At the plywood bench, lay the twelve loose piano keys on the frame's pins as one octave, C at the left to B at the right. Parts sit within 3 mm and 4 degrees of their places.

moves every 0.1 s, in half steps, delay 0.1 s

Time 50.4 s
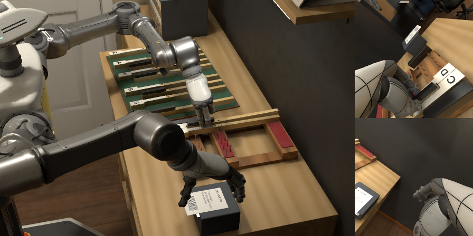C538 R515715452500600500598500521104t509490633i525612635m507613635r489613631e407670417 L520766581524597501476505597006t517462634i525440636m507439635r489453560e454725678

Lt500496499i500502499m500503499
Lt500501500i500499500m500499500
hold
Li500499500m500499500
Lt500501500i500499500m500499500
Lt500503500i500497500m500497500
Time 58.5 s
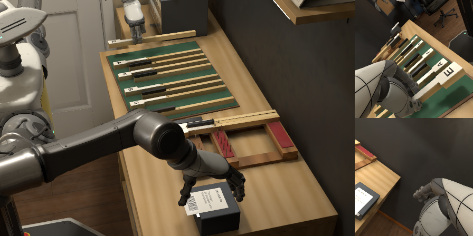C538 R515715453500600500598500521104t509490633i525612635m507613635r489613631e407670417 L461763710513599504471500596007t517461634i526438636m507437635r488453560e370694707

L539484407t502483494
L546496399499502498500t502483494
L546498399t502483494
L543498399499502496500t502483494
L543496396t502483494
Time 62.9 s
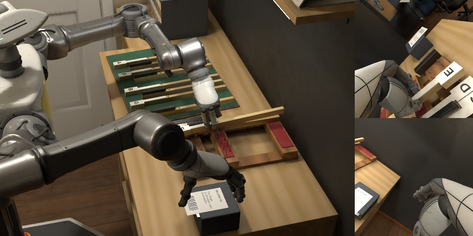C538 R515715452500600500598500521104t509490633i525612635m507613635r489613631e407670417 L524763572522597502476504597007t517461634i526438636m507437635r488453560e461723669

L497510500
L497510500
L497510503
L497508503500502500500
L497508503
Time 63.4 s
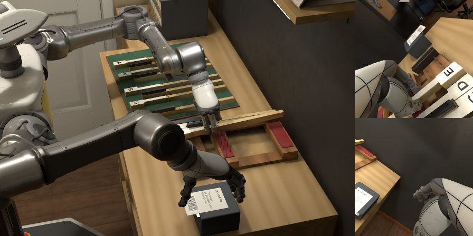C538 R515715452500600500598500521104t509490633i525612635m507613635r489613631e407670417 L524766572522597502476504597007t517461634i526438636m507437635r488453560e461725669

L498508501
L498506501
hold
hold
hold
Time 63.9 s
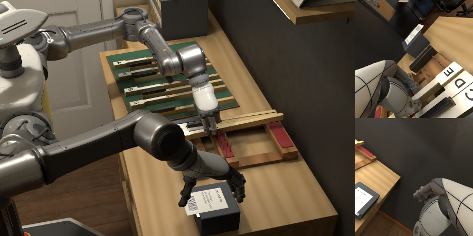C538 R515715452500600500598500521104t509490633i525612635m507613635r489613631e407670417 L524768572522598501476504597007t517461634i526438636m507437635r488453560e461726669

Lt502490497i499506498m499505498
Lt500498500i500501500m500501500
Lt500501500i500499500m500499500
hold
Lt500500499i500499499m500499499
Lt500501500i500499500m500499500
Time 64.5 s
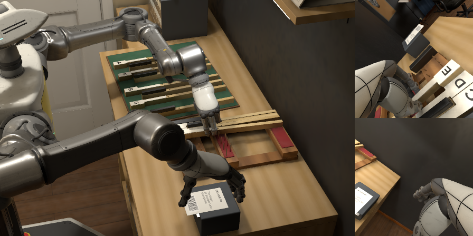C538 R515715452500600500598500521104t509490633i525612635m507613635r489613631e407670417 L524768572522597501476504597011t516463634i526436636m507436635r488453560e461726669

Lt499503500i500496500m500496500
Lt499504500
Lm500498500
L497500503
L497494503t499503500
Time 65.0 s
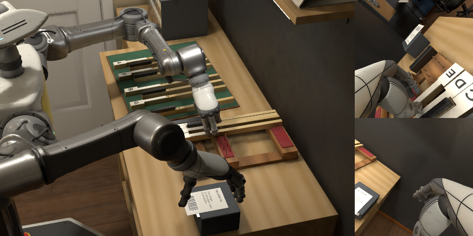C538 R515715452500600500598500521104t509490633i525612635m507613635r489613631e407670417 L524768572522597501476504597016t516465634i526433636m507432635r488453560e461726669

L497480503t499504500
L495466512500500503500
L487458540498498510500t500499500i500499500r500501503
L478462568497496518500i499500500r500501506
L475478589498494523500
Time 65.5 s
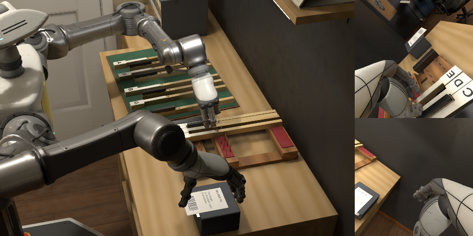C538 R515715452500600500598500521104t509490633i525612635m507613635r489613631e407670417 L522760580515599501475503597019t516467634i526432636m507432635r489454563e457721674

L471494600498494523500r501501506
L470504604498496520500m499500500r501501505e451488551
L468506602499496514500r501502504
L467508604499498508500
L467512604501500504500r500501501
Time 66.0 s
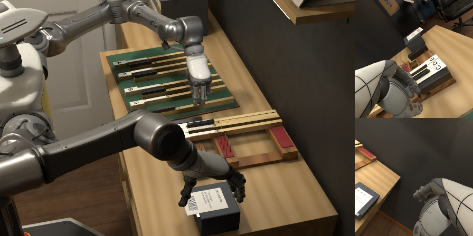C538 R515715452500600500598500521104t509490633i525612635m507613635r489613631e407670417 L513761607501600499470501596018t516466634i525432636m507432635r490456571e442719690

L467514604
L465512602
L464512603e433490538
L465514605
L467514604
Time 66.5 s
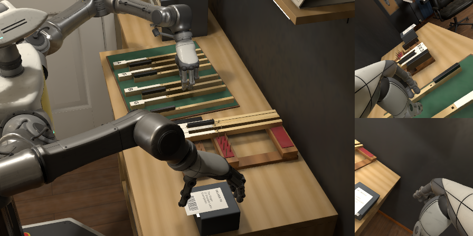C538 R515715452500600500598500521104t509490633i525612635m507613635r489613631e407670417 L504764634501600499471501596018t516466634i525432636m506432635r490457571e423718701

L468512602
L467512601
L467512601
L467512601e449488514
Re506502500 L466512599e458486512
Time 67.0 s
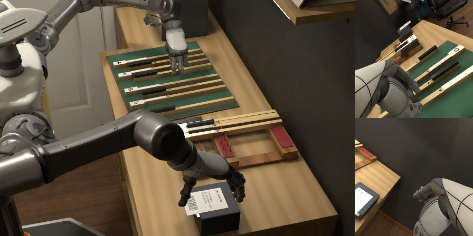C538 R515715453500600500598500521104t509490633i525612635m507613635r489613631e407669417 L496768662501600499471501596018t516466634i525432636m506432635r490457571e407716707

L467512598
L471512584
L480506561
L488504536
L493500514
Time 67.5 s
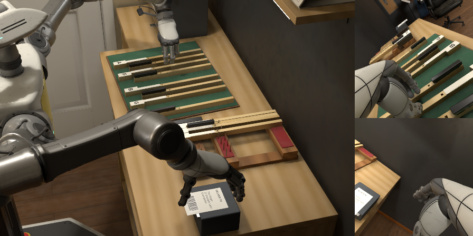C538 R515715453500600500598500521104t509490633i525612635m507613635r489613631e407670417 L490771682500600499471501596018t516466634i525432636m506432635r490457571e399714709

L497498503
hold
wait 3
L497498497
hold
hold
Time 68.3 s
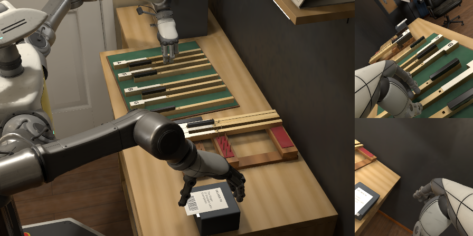C538 R515715453500600500598500521104t509490633i525612635m507613635r489613631e407670417 L489771682500600500471500596018t516466634i525432636m506432635r490457571e399714709

L499510498
L500524497
L500528497
L500528497
L497524497
